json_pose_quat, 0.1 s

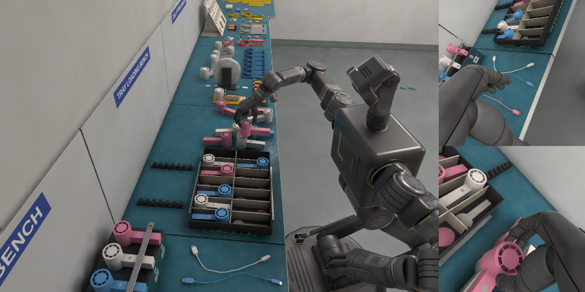R 397 -364 924, 0 2 -100, 100 3 0, 42, tips 15 17 124, 24 74 125, 5 75 125, -10 42 57, -22 41 51. L 275 439 1031, 0 0 -100, -62 78 0, 96, tips 15 12 123, 21 -106 124, 4 -106 125, -13 -107 122, -28 -104 102. Base. Camera 633 759 1736, -8 -77 -64, -100 10 0
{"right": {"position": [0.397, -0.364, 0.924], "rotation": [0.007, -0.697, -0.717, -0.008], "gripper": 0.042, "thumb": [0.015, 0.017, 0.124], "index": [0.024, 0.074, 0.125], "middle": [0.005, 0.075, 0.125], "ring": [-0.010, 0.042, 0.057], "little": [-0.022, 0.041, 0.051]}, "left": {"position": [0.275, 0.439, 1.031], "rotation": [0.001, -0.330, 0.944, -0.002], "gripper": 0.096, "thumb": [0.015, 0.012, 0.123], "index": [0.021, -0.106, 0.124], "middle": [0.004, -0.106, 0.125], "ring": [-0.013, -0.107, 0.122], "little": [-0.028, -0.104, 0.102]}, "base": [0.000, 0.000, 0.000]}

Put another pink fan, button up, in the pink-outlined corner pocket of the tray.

{"right": {"position": [0.413, -0.298, 0.922], "rotation": [0.012, -0.702, -0.712, -0.014], "gripper": 0.027, "thumb": [0.017, 0.044, 0.118], "index": [0.022, 0.060, 0.123], "middle": [0.005, 0.062, 0.121], "ring": [-0.010, 0.042, 0.056]}, "left": {"position": [0.275, 0.440, 1.031]}}
